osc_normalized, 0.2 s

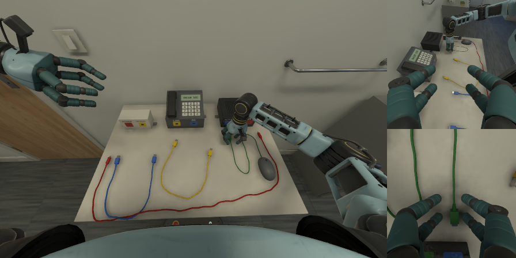R 467 -205 23, -7 0 -100, -3 100 0, 31, tips 19 -24 131, 19 24 131, -19 24 131, -19 -24 131. L 410 239 372, 9 -82 -57, -99 -13 2, 51, tips 19 33 131, 19 -34 131, -19 -34 131, -19 34 131. Base. Head -2 53. Camera 127 -1 571, 60 -2 -80, -3 -100 0

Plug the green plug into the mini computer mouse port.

[-0.003, 0.017, -0.021, -0.001, 0.001, 0.020, 0.44, 0.000, 0.000, 0.000, 0.000, 0.000, 0.000, 0.000, 0.000, 0.000, 0.000, 0.000, 0.000, 0.000, 0.000, 0.000, 0.000, 0.000, 0.000, 0.09, 0.000, 0.000, 0.000, 0.000, 0.000, 0.000, 0.000, 0.000, 0.000, 0.000, 0.000, 0.000, 0.000, 0.000, 0.000, 0.000, 0.000]
